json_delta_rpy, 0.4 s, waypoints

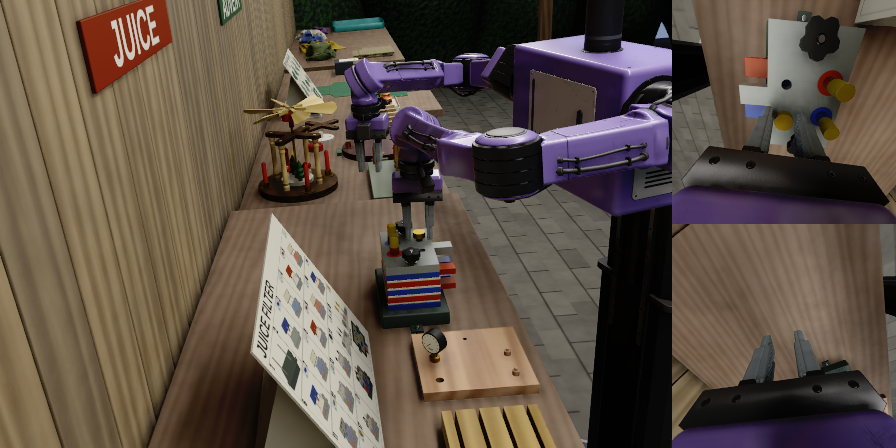R 351 -434 1031, -1 0 -100, -86 51 0, 30. L 363 -111 991, 0 0 -100, 93 -37 0, 31. Base. Camera 817 1016 1548, -23 -89 -40, -96 28 -8

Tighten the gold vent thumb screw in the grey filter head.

{"right": {"position": {"x": 0.0, "y": -0.8, "z": -0.7}, "rotation": {"roll": 0.0, "pitch": -0.4, "yaw": 0.0}}, "left": {"position": {"x": -0.2, "y": -0.5, "z": 0.4}, "rotation": {"roll": 0.0, "pitch": 0.0, "yaw": -5.5}, "grip": 0.00}, "base": {"forward": -0.3, "left": 0.0, "turn_left": 0.0}}
